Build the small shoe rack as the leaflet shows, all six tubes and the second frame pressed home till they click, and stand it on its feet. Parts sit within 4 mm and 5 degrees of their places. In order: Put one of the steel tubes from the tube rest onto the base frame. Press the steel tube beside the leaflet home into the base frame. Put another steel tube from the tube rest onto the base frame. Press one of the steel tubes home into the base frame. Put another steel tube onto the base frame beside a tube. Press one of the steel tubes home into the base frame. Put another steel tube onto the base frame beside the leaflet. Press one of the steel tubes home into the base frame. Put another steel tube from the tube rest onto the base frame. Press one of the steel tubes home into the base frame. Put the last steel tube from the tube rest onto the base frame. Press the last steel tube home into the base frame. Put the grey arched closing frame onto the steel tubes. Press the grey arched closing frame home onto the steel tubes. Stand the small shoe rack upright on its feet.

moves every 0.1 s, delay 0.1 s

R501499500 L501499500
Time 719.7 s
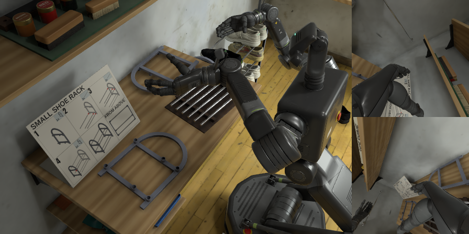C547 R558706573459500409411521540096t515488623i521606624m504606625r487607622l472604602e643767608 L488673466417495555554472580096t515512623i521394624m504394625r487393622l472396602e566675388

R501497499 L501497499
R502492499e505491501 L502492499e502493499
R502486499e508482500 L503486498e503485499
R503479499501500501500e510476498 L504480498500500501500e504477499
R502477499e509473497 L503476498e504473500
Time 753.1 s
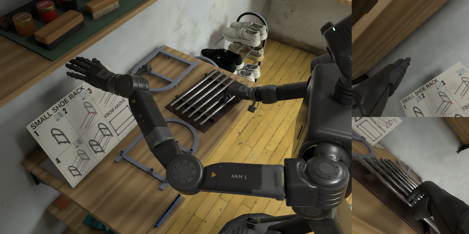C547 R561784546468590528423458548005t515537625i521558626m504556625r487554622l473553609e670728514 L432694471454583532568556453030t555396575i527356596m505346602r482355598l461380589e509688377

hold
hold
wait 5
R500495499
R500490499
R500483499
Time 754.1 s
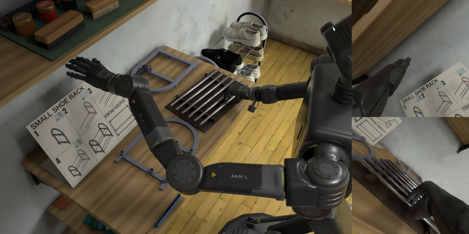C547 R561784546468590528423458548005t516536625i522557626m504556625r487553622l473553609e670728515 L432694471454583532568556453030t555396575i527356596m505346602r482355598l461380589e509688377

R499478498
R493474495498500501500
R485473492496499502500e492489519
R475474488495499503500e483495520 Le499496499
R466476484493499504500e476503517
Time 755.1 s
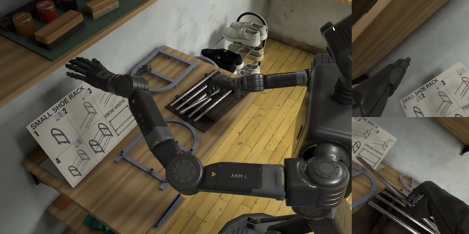C547 R537763534459590511427460555005t516536625i522557626m504556625r487553621l473553609e653729527 L432694471454583531568556453030t555396575i527356596m505346602r482355598l461380589e509687377

R455482477490499507500
R454482477489499507500
R454482477489499507500
R454482477489499506500
R454482477490499506500e455510489
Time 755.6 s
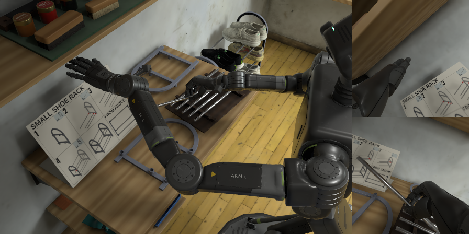C547 R512755522448585493431463562005t516536625i522557626m504556625r487553621l473553609e631739523 L432694471454583531568556453030t555396575i527356596m505346602r482355598l461380589e509687377

R455483478490499507500e456507487
R455483478490499507500e457506484
R455482477489499507500e456505482
R455482477489500507500e456502481
R455483477490500507500i499490496m500498499r501498499
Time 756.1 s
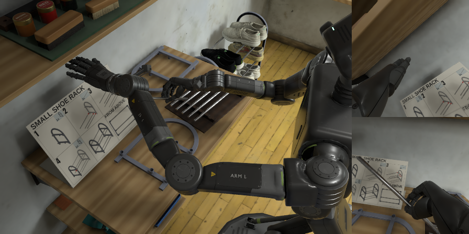C547 R488746510440576477433468567005t516536625i522557626m504556625r487553621l473553609e608743515 L432694471454583532568556453030t555396575i527356596m505346602r482355598l461380589e509687377

R454483477490499506500
R456484476490499506500
R457485475489499507500
R460489471489500507500e466492478
R462493467488500507500e470488486
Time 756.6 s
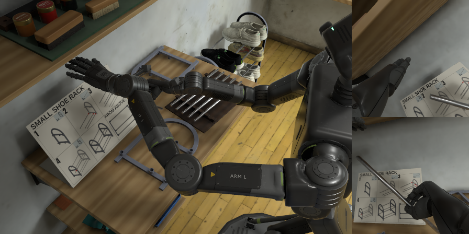C547 R464738497433564462435474572005t516536625i521557626m504556625r488554622l473553609e587741504 L432694471454583532568556453030t555396575i527356596m505346602r482355598l461380589e509687377

R466497462488500508500e473489483
R469500460488499508500
R472503458488499508500
R474505461489500507500
R477509464491500505500e481492469
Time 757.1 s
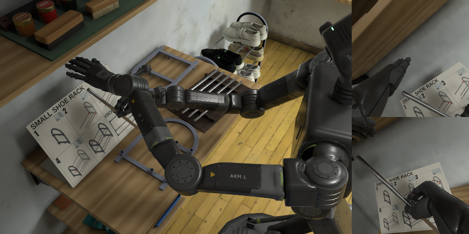C547 R444737475426543448437482576005t516537625i521557626m504556625r488554622l473553609e572737487 L432694471454583532568556453030t555396575i527356596m505346602r482355598l461380589e509687377

R481510471494500503500e482489480
R486510479497500502500e486490486
R491510485e489492488
R496508490e493494492
R498505494e495495495
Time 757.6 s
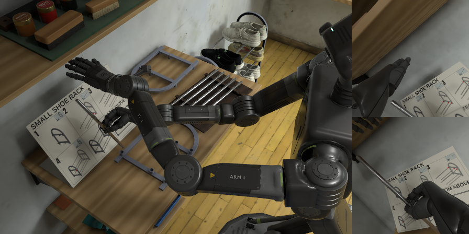C547 R436742463424536445438486577005t516537625i521557626m504556625r488554622l473553609e566733480 L432694470454583532568556453030t555396575i527356596m505346602r482355598l461380589e509687377

hold
hold
hold
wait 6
R502498501
hold
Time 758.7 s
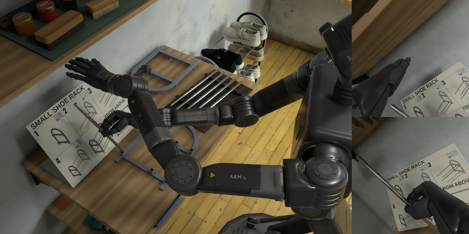C547 R435743461424536445438486577005t516537625i521557626m504556625r488554622l473553609e565732479 L432694470454583532568556453030t555396575i527356596m505346602r482355598l461380589e509687377

hold
R502499500
hold
hold
R501500502
R501502503499500501500
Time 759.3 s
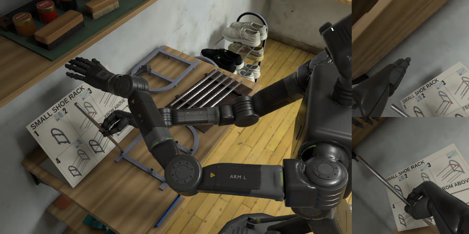C547 R436743462424536445438486577005t516537625i521557626m504556625r488554622l473553609e565733479 L432694470454583532568556453030t555396575i527356596m505346602r482355598l461380589e509687377

R501504504e499498502
R501506502500500501500e498498502
R500505501e497497500
R499504499e496496497
R499500498499500501500e496496496
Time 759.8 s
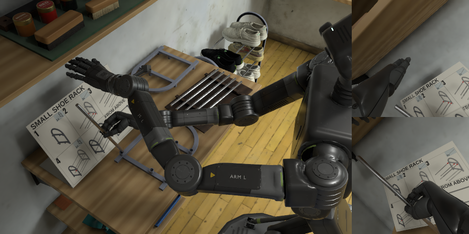C547 R435746463424535445438485577005t516537625i521557626m504556625r488554622l473553609e565732480 L432694470454583532568556453030t555396575i527356596m505346602r482355598l461380589e509687377

R500500499498500502500e498499495 L502500501
R504499501497500504500t499516494e502503494 L505504504
R508499504497500505500e506507494 L508508508
R509498506496500506500e508509494 L510510512
R509498506496500505500e507509494 L511513514
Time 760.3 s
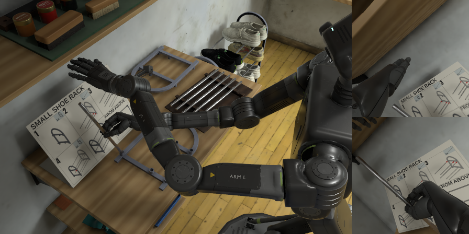C547 R436746464422527444439485578005t515537624i521557626m504556625r488554622l473553609e567734477 L434697473454583532568556453030t555396575i527356596m505346602r482355598l461380589e510689378

R509498506496500505500 L510515513
R509497506496500506500 L509515510
R509498506496500506500 L506516506
R509498505496500506500 L503515502
R509498505496500506500 L501512500
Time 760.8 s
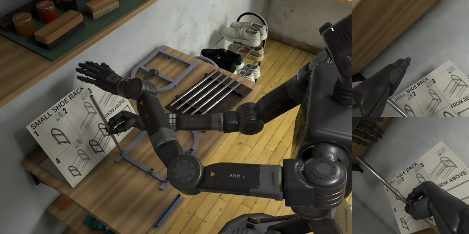C547 R440746467420515442440485579005t515537624i521557626m504556625r488554622l473553609e571738474 L437705478454583532568556453030t555396575i527356596m505346602r482355598l461380589e511694381

R509499505497500505500 L501509500
R509498505497500505500 L502504500
R509499506496500505500
R509500506496500505500
R509501505497500505500 L501499500
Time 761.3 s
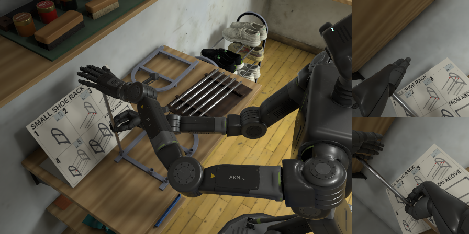C547 R444745469419506441441485580005t515537624i521557626m504556625r488554622l473553609e574741472 L437708478454583532568556453030t555396575i527356596m505346602r482355598l461380589e511695381

R508502504498500504500
R506501503e502501503
R503499501499500501500e500500504
hold
hold
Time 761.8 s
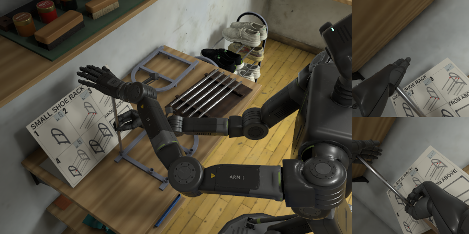C547 R446746471419500441442484580005t515537624i521557626m504556625r488554622l473553609e576742472 L437708478454583532568556453030t555396575i527356596m505346602r482355598l461380589e512695381

R501498500
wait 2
R501500500 L501501499
R502501499501500500500 L501505499
R502503499 L501510498
R502503499 L502512498
Rt501515495i499491497r500497498 L502513499
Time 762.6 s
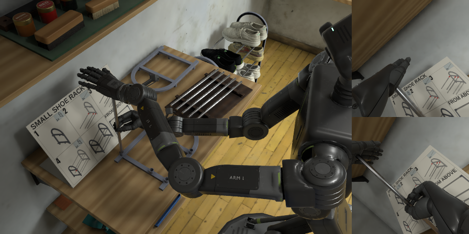C547 R446747471419500441442484580005t515537624i521557626m504556625r488554622l473553609e575742472 L437711477454583532568556453030t555396575i527356596m505346602r482355598l461380589e512697381

L501511500
R501499500 L501511500
L501510500
L501512499
L500516499
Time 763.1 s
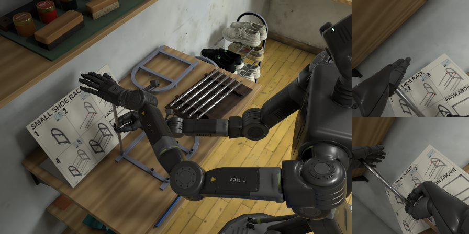C547 R446748470419500441442484580005t515537624i521557626m504556625r487554621l473553609e575742472 L437715477454583532568556453030t555396575i527356596m505346602r482355598l461380589e513700381

L499518499
L499518500
L499519500
hold
hold
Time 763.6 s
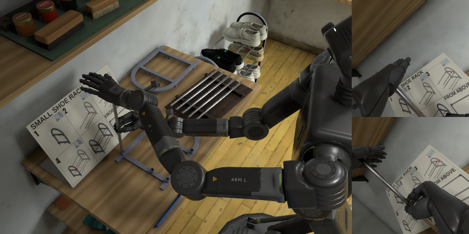C547 R447748470419501441442484580005t515537624i521558626m504557625r487554621l473553609e575741472 L438716477454583532568555452030t555396575i527356596m505346602r482355598l461380589e513699381

R500500501
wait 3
Rt500509497i500494498m500498499r500499499 L498514500
Rt500502500i500499500m500499500r500499500 L498510499
Rt500499500i500501500m500501500r500501500l500501500 L499501500
Rt500499500i500502500m500502500r500502500l500502500 L500491500
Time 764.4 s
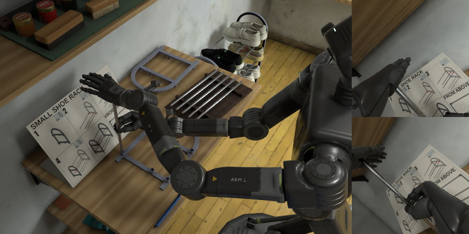C547 R447748470419500441442484580006t515536625i521558626m504557625r487555621l473553609e575741472 L438716477455584531569555452030t555396575i527356596m505346602r482355598l461380589e513699381

Rt500499500i500502500m500503500r500503500l500503500 L503479499
Rt500498500i500503500m500503500r500503500l500503500 L506470496
R504497500t500493499i500507499m500507500r500509500l500507500 L511471491
R507497502t500499499i500501499m500501500r500503500l500507500 L514475486
R512498507t500496500i500503500m500504500r500506500l500508500 L518481481
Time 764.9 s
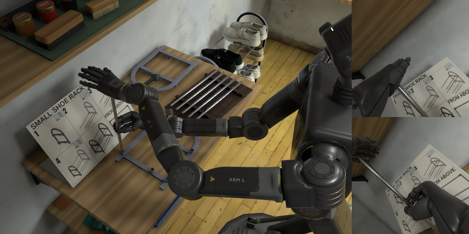C547 R447748471419500441442484580017t515531624i521564625m504563625r487562621l473559609e576743472 L440706475454583531568556453030t555396575i527356596m505346602r482355598l461380589e511697377

R517498512501501500500i500501500m500502500l500507500e517510515 L520486478e497499474
R522497519502502499500e523513520 L522490476e498500472
R526494525504504499500e527514520 L523489476e499500472
R528491533507507498500e528513516 L524490475
R528488537510509497500 L523489475
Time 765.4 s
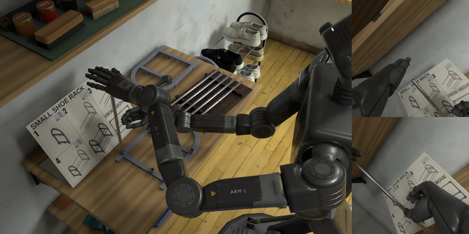C547 R455747479417503444445482581021t515529625i521565625m504565625r487565621l473568609e586748479 L449700465453583532568556453030t555396575i527356596m505346602r482355598l461380589e510697365

R528487541512511496500 L523490475
R528488542514512495500e524507513 L522491476
R531490540514510494500e527505521 L520492479
R535494537514508493500e532504528 L517492482
R541501531514505490500e538502532 L513494487
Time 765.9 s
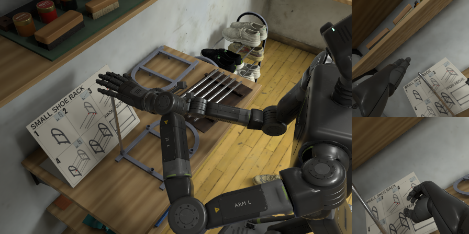C547 R469742500410521463458468585021t515529625i521565625m504565625r487565621l473568609e599752487 L460695452453583532568556453030t555396575i527356596m505346602r482355598l461380589e511697352

R545506527514503488500 L509496492
R547508523514501486500 L505497496
R547509523514501486500
R547510522514501486500
R547510521513501486500
